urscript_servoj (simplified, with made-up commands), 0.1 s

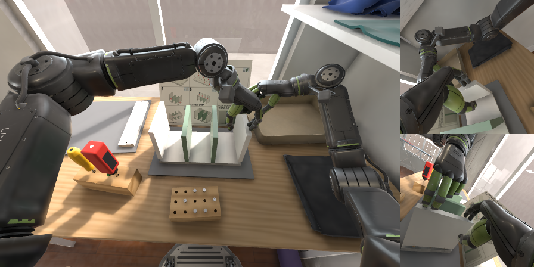R joints 51 34 -15 82 98 -89 -41, 530 -184 193, 1 47 -88, 32 84 45, 46, tips 15 17 124, 24 78 126, 6 78 125, -9 41 66, -21 39 60. L joints 103 11 -90 89 107 -56 -8, 427 -125 208, 0 0 -100, -10 100 0, 46, tips 15 -16 125, 24 -78 125, 6 -78 125, -10 -40 66, -21 -39 59. Torso joints 357. Base. Head 0 47. Camera 103 -2 525, 68 0 -74, 0 -100 0
right: servoj([0.8894, 0.5889, -0.2591, 1.4253, 1.7026, -1.5472, -0.7080])
right: rq_move(133)
right: set_thumb([0.015, 0.017, 0.124])
right: set_index([0.024, 0.078, 0.126])
right: set_middle([0.006, 0.078, 0.125])
right: set_ring([-0.009, 0.041, 0.066])
right: set_little([-0.021, 0.039, 0.060])
left: servoj([1.7935, 0.1996, -1.5667, 1.5470, 1.8730, -0.9836, -0.1406])
left: rq_move(132)
left: set_thumb([0.015, -0.016, 0.125])
left: set_index([0.024, -0.078, 0.125])
left: set_middle([0.006, -0.078, 0.125])
left: set_ring([-0.010, -0.040, 0.066])
left: set_little([-0.021, -0.039, 0.059])
set_torso([0.357])
set_base([0.000, 0.000, 0.0000])
set_head([0.0009, 0.8234])

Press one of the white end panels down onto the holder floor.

right: servoj([0.8891, 0.5862, -0.2612, 1.4281, 1.7001, -1.5444, -0.7049])
right: set_thumb([0.015, 0.017, 0.125])
right: set_middle([0.006, 0.077, 0.126])
right: set_ring([-0.010, 0.041, 0.066])
left: servoj([1.7926, 0.2055, -1.5660, 1.5519, 1.8729, -0.9843, -0.1420])
left: set_thumb([0.015, -0.017, 0.125])
left: set_index([0.024, -0.077, 0.126])
left: set_middle([0.006, -0.078, 0.126])
left: set_little([-0.021, -0.040, 0.058])
set_base([0.000, 0.000, -0.0001])
set_head([-0.0015, 0.8220])
